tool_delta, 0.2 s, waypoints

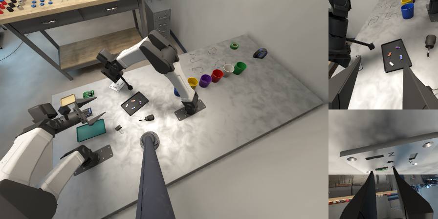R -328 603 488, -59 74 32, -47 1 -88, 34. L -305 461 224, 67 35 66, 48 47 -74, 75. Camera 622, 0 91 41, 100 0 0

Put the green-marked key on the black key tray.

R499501501499499500483 L500500500
